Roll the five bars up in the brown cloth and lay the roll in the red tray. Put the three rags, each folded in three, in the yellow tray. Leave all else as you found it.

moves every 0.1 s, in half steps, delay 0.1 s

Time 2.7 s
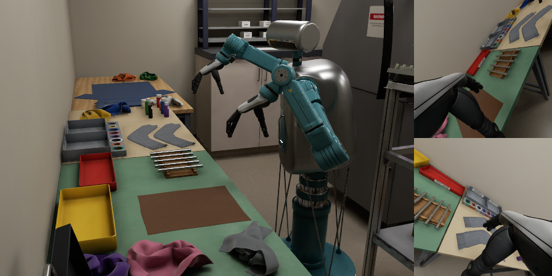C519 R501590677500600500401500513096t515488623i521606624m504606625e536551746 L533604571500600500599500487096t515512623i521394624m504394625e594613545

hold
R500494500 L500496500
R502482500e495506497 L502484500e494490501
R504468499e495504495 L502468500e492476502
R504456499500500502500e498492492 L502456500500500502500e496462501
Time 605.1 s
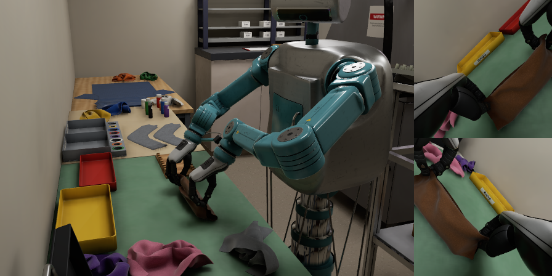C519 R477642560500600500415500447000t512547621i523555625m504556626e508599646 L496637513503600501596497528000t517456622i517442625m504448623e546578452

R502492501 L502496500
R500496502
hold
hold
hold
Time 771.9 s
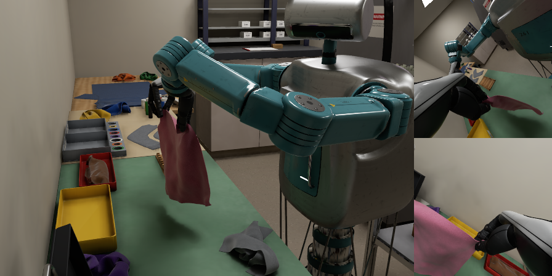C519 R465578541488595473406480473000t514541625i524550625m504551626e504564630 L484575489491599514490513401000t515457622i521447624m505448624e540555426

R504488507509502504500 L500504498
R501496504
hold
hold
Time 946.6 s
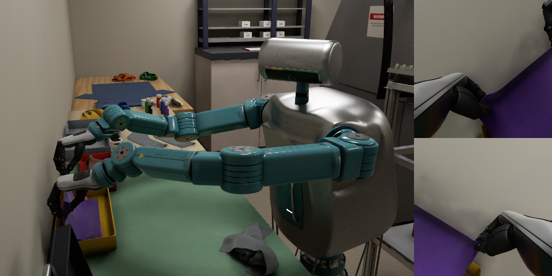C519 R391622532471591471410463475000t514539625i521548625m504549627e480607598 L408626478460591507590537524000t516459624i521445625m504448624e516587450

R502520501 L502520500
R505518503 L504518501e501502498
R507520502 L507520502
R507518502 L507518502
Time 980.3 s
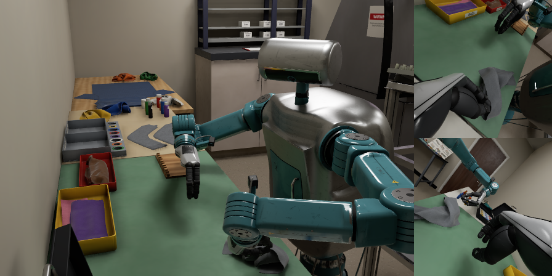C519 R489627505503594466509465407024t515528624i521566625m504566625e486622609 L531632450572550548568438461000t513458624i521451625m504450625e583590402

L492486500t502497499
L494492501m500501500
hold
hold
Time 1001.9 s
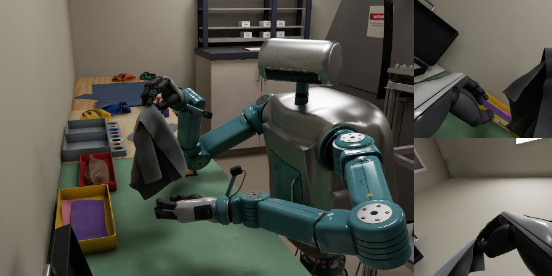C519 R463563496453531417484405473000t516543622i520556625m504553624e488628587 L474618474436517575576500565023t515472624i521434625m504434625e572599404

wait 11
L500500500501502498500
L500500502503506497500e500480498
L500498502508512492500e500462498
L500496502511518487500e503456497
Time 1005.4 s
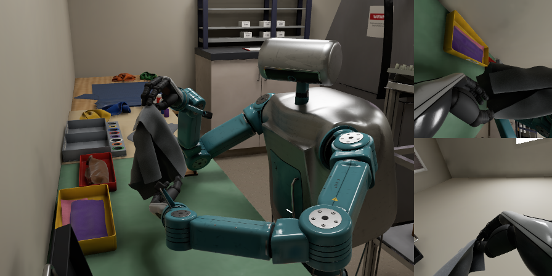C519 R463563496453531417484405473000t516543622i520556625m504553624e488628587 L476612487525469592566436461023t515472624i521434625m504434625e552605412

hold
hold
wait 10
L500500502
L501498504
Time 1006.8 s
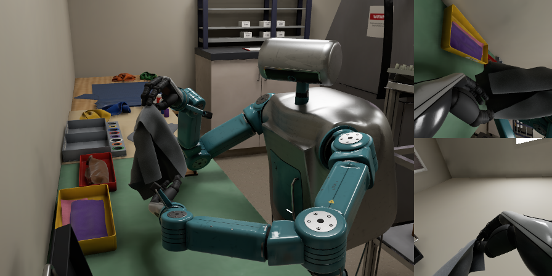C519 R463563496453531417484405473000t516543622i520556625m504553624e488628587 L476611487526467591564436458023t515472624i521434625m504434625e550607414

L504496509e502510501
L508492515e504514501
L510490516e504510501
L508490517e502506500
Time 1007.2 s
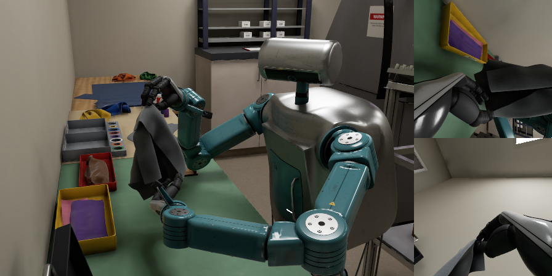C519 R463563496453531417484405473000t516543622i520556625m504553624e488628587 L477610489526467591564435458023t515472624i521434625m504434625e551609414

L509492519502500500500e500504500
L507492521e499508502
L505492521e499508504
L507492521e499508504
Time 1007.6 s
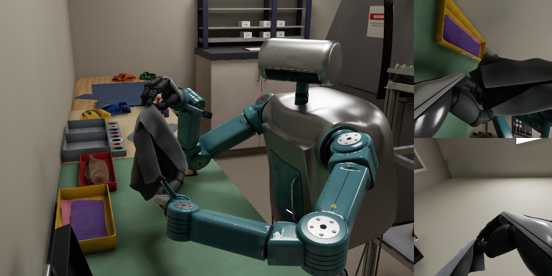C519 R463563496453531417484405473000t516543622i520556625m504553624e488628587 L479608493526467591564436458023t515472624i521434625m504434625e551610414

L506494517e499508502
L504494516e499508502
L503496512e497508505
Le499508504
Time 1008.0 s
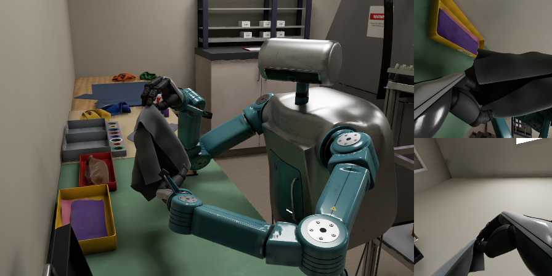C519 R463563496453531417484405473000t516543622i520556625m504553624e488628587 L480607497526467591564436458023t515472624i521434625m504434625e551612415

hold
L500500500
hold
hold
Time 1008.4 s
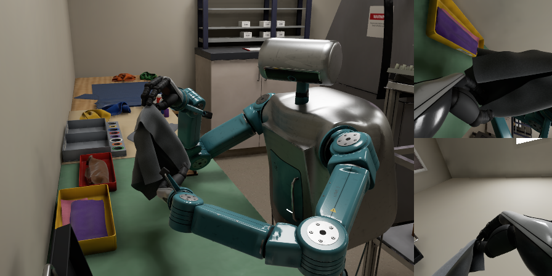C519 R463563496453531417484405473000t516543622i520556625m504553624e488628587 L480607498526467591564436458023t515472624i521434625m504434625e551613415

hold
hold
hold
hold
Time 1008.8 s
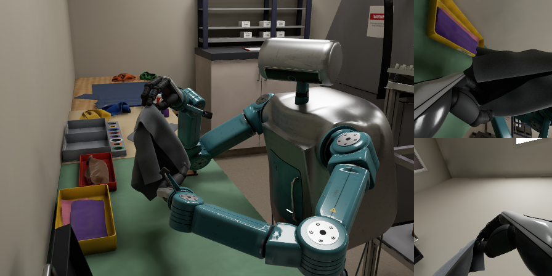C519 R463563496453531417484405473000t516543622i520556625m504553624e488628587 L480607498526467591564436458023t515472624i521434625m504434625e551613415

hold
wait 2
L500500500501498506500i500501500m500501500
L500500500503496512500t500498500i500502500e507520502
L500500500504494516500t500492498i499506498m501503499
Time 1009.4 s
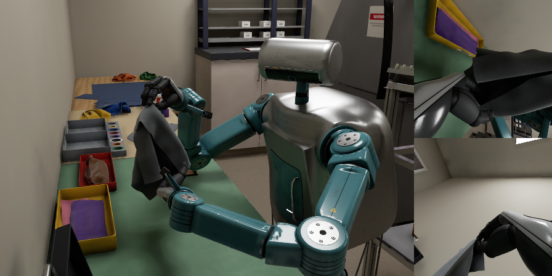C519 R463563496453531417484405473000t516543622i520556625m504553624e488628587 L480606498526467591565437458023t515472624i521434625m504434625e551613415

L502500500504494516500t500497500i500503500m500503500
L502498500506496515500t500498500i500502500m500501500e510524506
L502498500505496513500t500503501i500498501m500501500
L500500500503494514500t500501500i500501500e509528510
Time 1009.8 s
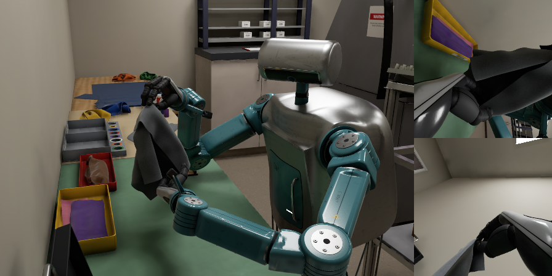C519 R463563496453531417484405473000t516543622i520556625m504553624e488628587 L480606497527467591574446459016t515468623i521438625m504437625e553618416

L500500500503494514500t501493498i500505498m500504499
L502500501504498509500t500500501i500501500m500502500
L503498503t500498500i500501500m500501500e501514506
L501498506500500500500t500493498i500505499m500502499e499510504
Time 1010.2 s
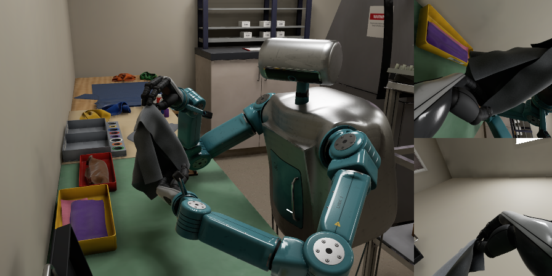C519 R463563496453531417484405473000t516543622i520556625m504553624e488628587 L481606497527467591579454460011t516466623i521441624m504439624e555623418

L501498506t501484495i499511497m500505498
L501496504t501488496i499508497
L501498504t501494499i500504499m500502500
Lt500498500i500502500
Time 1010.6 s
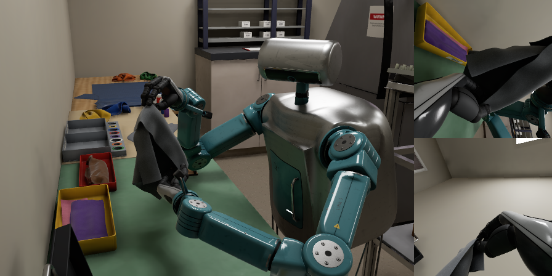C519 R463563496453531417484405473000t516543622i520556625m504553624e488628587 L481606499527467591579454460001t516460622i520445624m504442623e555624418

Lt500500501i500501500m500499501
Lt500501501i500501500m500500501
Lt500502501
Li500500501
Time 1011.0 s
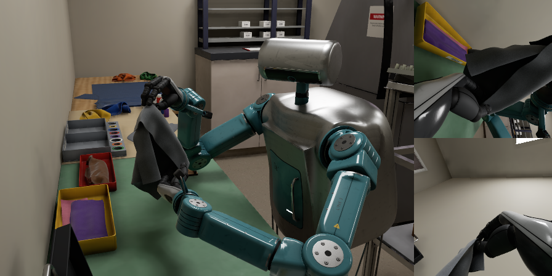C519 R463563496453531417484405473000t516543622i520556625m504553624e488628587 L481606499527467591579454460003t516461623i521444624m504442624e555624418

Lt500502500
hold
hold
Lt500501501
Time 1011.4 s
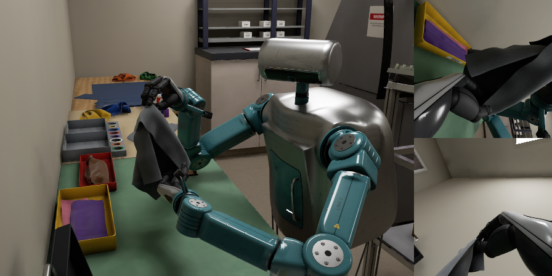C519 R463563496453531417484405473000t516543622i520556625m504553624e488628587 L481606499527467591579454460005t515463623i521444625m504442625e555624418

hold
Li500499500
hold
Lm500501500
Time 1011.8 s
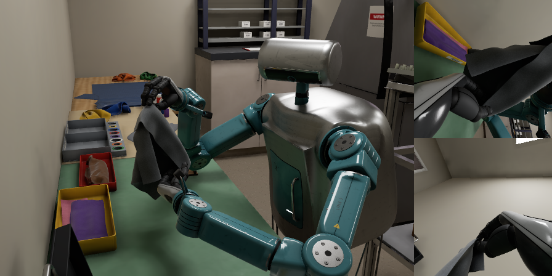C519 R463563496453531417484405473000t516543622i520556625m504553624e488628587 L481606499527467591579454460006t515464624i521444625m504442625e555624418

hold
Li500501500
hold
hold
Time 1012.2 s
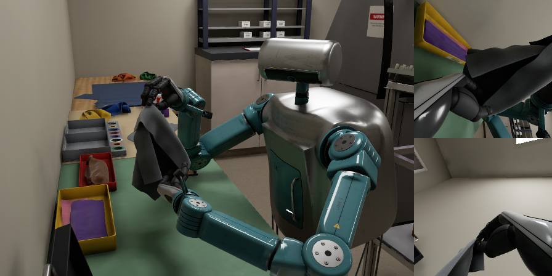C519 R463563496453531417484405473000t516543622i520556625m504553624e488628587 L481606499527467591579454460006t515464624i521443625m504443625e555624418

hold
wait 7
Lt500497499i500502499m500501500
Lt501490497i500506498m500503499
Lt502484494i500510496m500505498
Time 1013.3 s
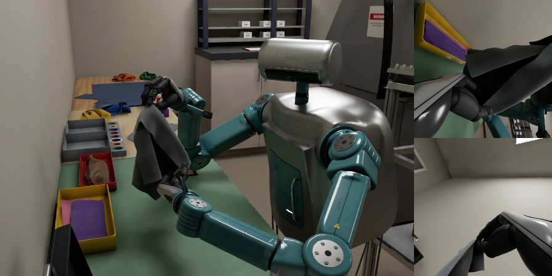C519 R463563496453531417484405473000t516543622i520556625m504553624e488628587 L481606499527467591579454460003t515463624i521445625m504444625e555624418

Lt502483494i499511496m500506498
hold
Lt501483493
Li500512495m501504498
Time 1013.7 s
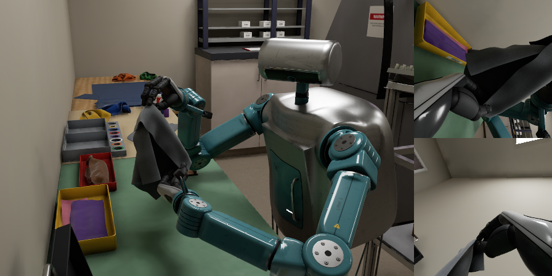C519 R463563496453531417484405473000t516543622i520556625m504553624e488628587 L481606499527467591579454460000t515461624i520446625m504446624e555624418

hold
Lt502483493
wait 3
L501498498
L502498493
L505496486
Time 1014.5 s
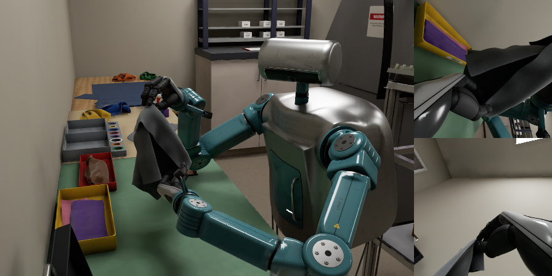C519 R463563496453531417484405473000t516543622i520556625m504553624e488628587 L481605499527467591579454460000t516461624i522446625m505446624e555624418

L507494480
L508492473
L509490471
L509490471
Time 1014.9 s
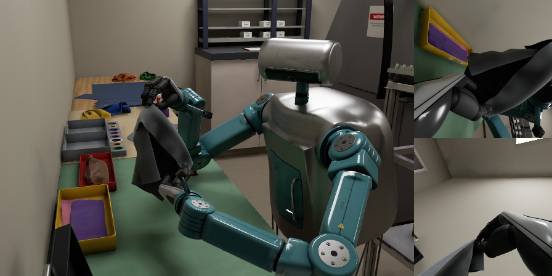C519 R463563496453531417484405473000t516543622i520556625m504553624e488628587 L482604495526467591579454460000t516461624i522446625m505446624e557623416

L509490471
L511492469e516506496
L509492469
L508492473
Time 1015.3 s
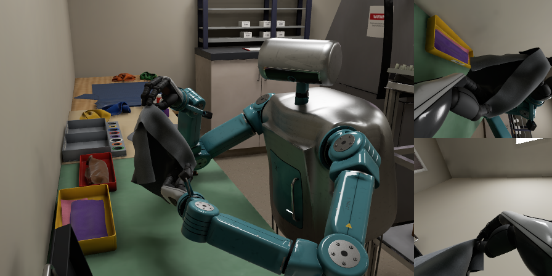C519 R463563496453531417484405473000t516543622i520556625m504553624e488628587 L485602488526467591579454460000t516461624i522446625m505446624e560622415

L509490477
L506494484
L502498491
hold
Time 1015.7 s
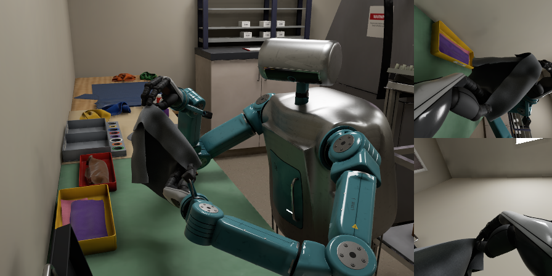C519 R463563496453531417484405473000t516543622i520556625m504553624e488628587 L486601483526467591579454460000t516461624i522446625m505446624e563622413

L500500498
hold
hold
hold
hold
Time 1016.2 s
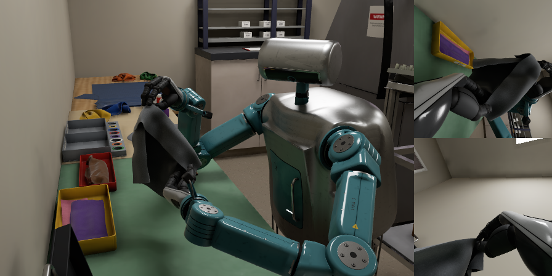C519 R463563496453531417484405473000t516543622i520556625m504553624e488628587 L486601483527467591579454460000t516461624i522446625m505446624e563622413

hold
hold
hold
hold
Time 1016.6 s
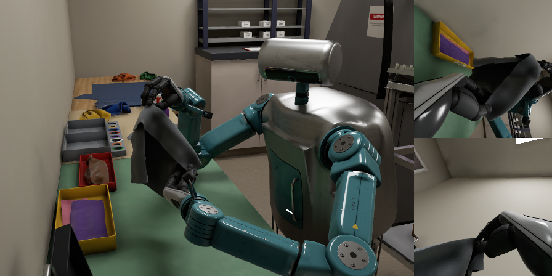C519 R463563496453531417484405473000t516543622i520556625m504553624e488628587 L486601483527467591579454460000t516461624i522446625m505446624e563622413

hold
hold
hold
R500502500500500498500 L500498498498500500500
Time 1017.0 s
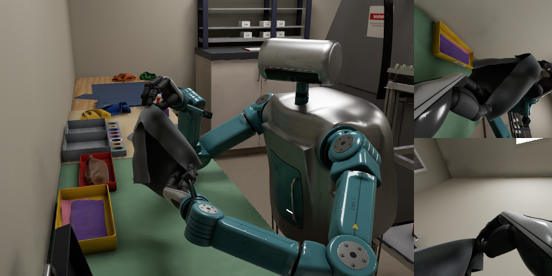C519 R463563496453531417484405473000t516543622i520556625m504553624e488628587 L486601483527467591579454460000t516461624i522446625m505446624e563622413

R499502502499500496500 L499494496495498503500
R498506507498500490500e502502501 L500486490485496506500
R498510509496502482500e500502508 L499480486478496509500
R496512511495502479500e499500513 L498476484472496511500
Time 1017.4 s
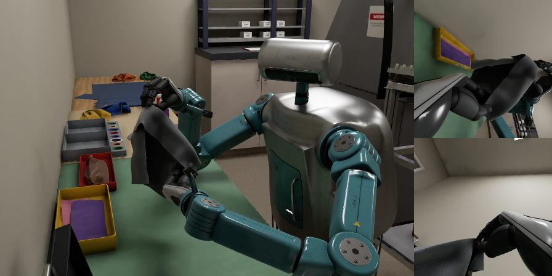C519 R463564497455532417479406475000t516543623i520556625m504553624e489629587 L486599481526475593581454465000t516461624i522446625m505446624e563619412

R496512511494502477500e501504506 L496474482468494512500
R495514512494502477500e508510498 L498472482466494512500
R496514511494502477500 L497470480468494514500m500505498
R496514511494500477500e503506503 L498470482468494514500
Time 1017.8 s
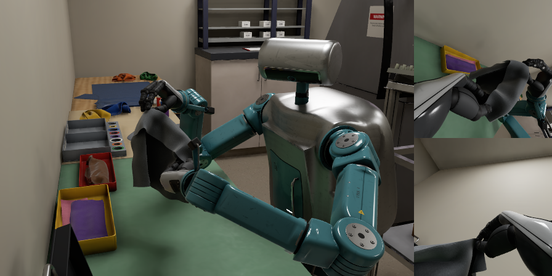C519 R462567499459536416463410479000t516543623i520556625m504553624e489630589 L485594478523500597587455479000t516461624i522446625m505446624e563610409

R495514512494500477500e497498515 L498472482468494512500
R495514514494502477500e498500511 L498472484468494512500
R497512513494502477500 L498470484468494514500
R496514511494502477500 L497472486468494512500
